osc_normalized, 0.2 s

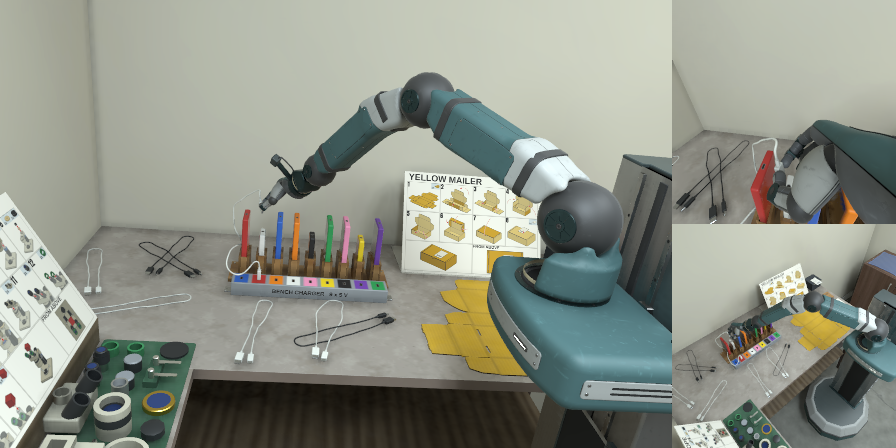R 552 -617 202, 66 -5 -75, -12 -99 -4, 2, tips 19 33 107, 18 57 108, 6 45 63. Base. Camera 481 743 707, -9 -93 -37, -99 5 10

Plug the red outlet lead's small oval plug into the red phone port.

[0.134, -0.076, -0.012, -0.008, -0.052, -0.016, 1.00, 0.000, 0.000, 0.000, 0.000, 0.000, 0.000, 0.000, 0.000, 0.000, 0.000, 0.000, 0.000]
